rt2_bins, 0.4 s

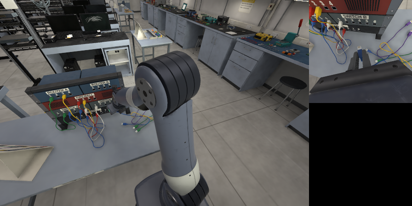R 542 175 221, 51 23 -83, 41 -91 0, 13. Base. Head -20 45. Camera 17 126 753, 66 -24 -71, -34 -94 0

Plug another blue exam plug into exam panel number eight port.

0 142 167 107 129 121 82 255 128 128 128 128 128
